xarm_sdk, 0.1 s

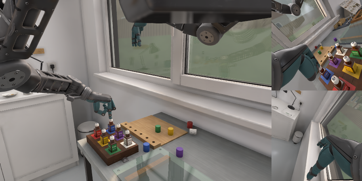R 672 -44 421, 0 0 -100, 100 1 0, 96, tips 15 -12 123, 21 106 124, 4 106 125, -13 107 122. L 429 163 105, -5 -31 -95, 16 94 -31, 0, tips 21 -44 80, 17 -47 124, 6 -44 74, -10 -40 66. Camera -325 234 432, 93 -25 -27, -26 -96 -3
right.set_servo_cartesian([671.7, -44.5, 420.7, -179.8, 0.0, 90.5])
right.set_gripper_position(850)
right.move_thumb(15.0, -12.0, 123.1)
right.move_index(21.1, 105.7, 124.2)
right.move_middle(4.0, 106.3, 125.3)
right.move_ring(-12.5, 106.7, 121.6)
left.set_servo_cartesian([429.5, 162.9, 105.0, -161.7, 0.2, 170.5])
left.set_gripper_position(0)
left.move_thumb(21.1, -43.7, 80.4)
left.move_index(17.3, -47.2, 124.3)
left.move_middle(6.1, -43.6, 74.3)
left.move_ring(-9.9, -40.0, 66.0)

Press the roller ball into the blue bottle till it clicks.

right.set_servo_cartesian([671.8, -44.7, 420.5, -179.8, 0.0, 90.4])
left.set_servo_cartesian([429.1, 164.9, 92.0, -161.9, 0.2, 170.5])
left.move_thumb(21.1, -43.8, 80.4)
left.move_index(17.0, -47.9, 124.9)
left.move_middle(6.1, -43.5, 74.2)
left.move_ring(-9.9, -40.0, 65.9)
